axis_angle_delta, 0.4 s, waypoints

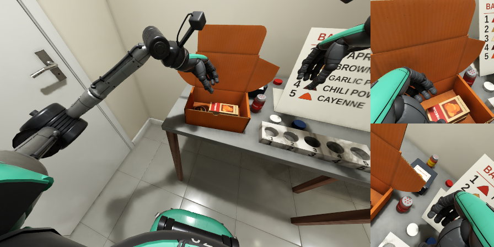R 538 -233 216, -9 7 -99, 100 0 -9, 43, tips 15 17 125, 21 75 126, 4 75 125, -12 75 122, -27 77 109. L 534 28 172, -9 -60 -79, -99 13 1, 44, tips 15 -17 125, 21 -76 126, 4 -75 126, -13 -76 122, -28 -78 109. Base. Head 14 41. Camera 143 20 413, 62 18 -76, 24 -97 -4

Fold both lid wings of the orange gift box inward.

right position: 7.0 5.1 4.0; rotation: 0.62 0.78 0.12 13.0; gripper: 3.3; thumb: 0.0 0.7 -0.1; index: 0.0 -0.6 -0.1; middle: 0.0 -0.5 -0.1; ring: 0.0 -0.3 0.0; little: 0.0 -0.3 0.0
left position: 0.7 6.4 4.6; rotation: 0.88 0.48 0.06 8.8; gripper: 3.3; thumb: 0.0 -0.7 -0.1; index: 0.0 0.6 -0.1; middle: 0.0 0.4 -0.1; ring: 0.0 0.4 0.0; little: 0.0 0.4 0.0
base: 0.0 0.0 0.0
head: -0.1 0.0
